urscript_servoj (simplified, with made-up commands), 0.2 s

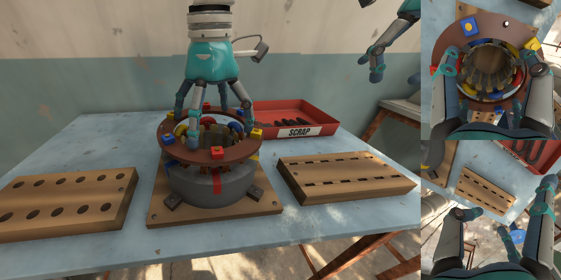R joints 77 73 -68 112 -84 89 -26, 426 -301 1067, 0 -1 -100, -15 -99 1, 40, tips 0 -27 123, 93 0 111, 0 26 123, -96 0 109. L joints 94 24 -88 89 -84 74 -31, 419 -3 990, -1 -3 -100, -40 -92 3, 126, tips 0 67 122, 73 0 123, 0 -75 122, -73 0 123. Torso joints 518. Base. Head 0 36. Camera 164 0 1128, 81 0 -58, 0 -100 0
right: servoj([1.3405, 1.2718, -1.1942, 1.9527, -1.4640, 1.5473, -0.4551])
right: rq_move(175)
right: set_thumb([0.000, -0.027, 0.123])
right: set_index([0.093, 0.000, 0.111])
right: set_middle([0.000, 0.026, 0.123])
right: set_ring([-0.096, 0.000, 0.109])
left: servoj([1.6378, 0.4118, -1.5430, 1.5553, -1.4650, 1.2833, -0.5405])
left: rq_move(0)
left: set_thumb([0.000, 0.067, 0.122])
left: set_index([0.073, 0.000, 0.123])
left: set_middle([0.000, -0.075, 0.122])
left: set_ring([-0.073, 0.000, 0.123])
set_torso([0.518])
set_base([0.000, 0.000, 0.0000])
set_head([-0.0007, 0.6206])

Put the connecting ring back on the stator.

right: servoj([1.3409, 1.2716, -1.1943, 1.9515, -1.4638, 1.5474, -0.4560])
right: set_thumb([0.000, -0.026, 0.123])
right: set_index([0.097, 0.000, 0.107])
right: set_middle([0.000, 0.027, 0.123])
right: set_ring([-0.097, 0.000, 0.109])
left: servoj([1.6300, 0.4067, -1.5482, 1.5496, -1.4722, 1.2777, -0.5422])
left: set_thumb([0.000, 0.079, 0.118])
left: set_middle([0.000, -0.092, 0.111])
left: set_ring([-0.072, 0.000, 0.123])
set_base([0.000, 0.000, -0.0004])
